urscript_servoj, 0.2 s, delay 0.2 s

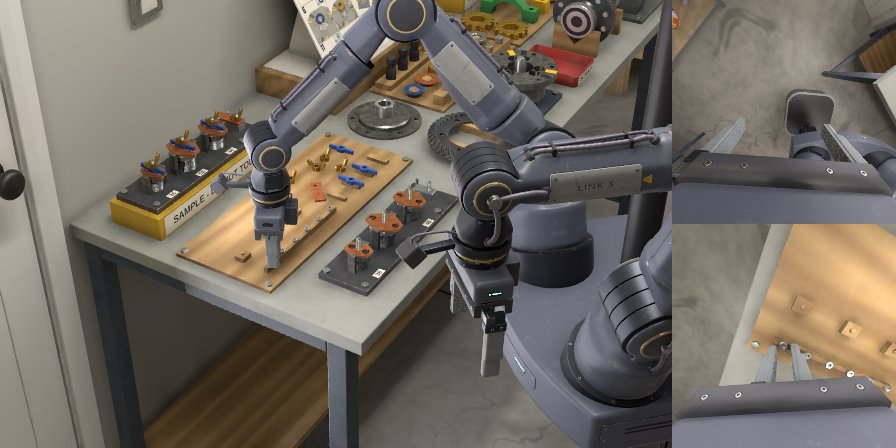R joints 3 39 -9 92 -19 47 18, 504 -288 38, 0 0 -100, -26 -96 0, 19. L joints 1 -5 5 99 -20 87 6, 342 285 309, 0 0 -100, 0 -100 0, 110. Torso joints 520. Base. Camera 718 1267 1210, -17 -80 -58, -98 21 -1
servoj([0.0437, 0.6857, -0.1643, 1.6042, -0.3348, 0.8257, 0.3222]) # right
rq_move(210) # right
servoj([0.0171, -0.0874, 0.0957, 1.7347, -0.3404, 1.5255, 0.0992]) # left
rq_move(0) # left
set_torso([0.520])
set_base([0.000, 0.000, 0.0000])

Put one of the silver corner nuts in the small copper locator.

servoj([0.0444, 0.6910, -0.1647, 1.6030, -0.3349, 0.8225, 0.3228]) # right
rq_move(254) # right
set_base([0.000, 0.000, 0.0002])
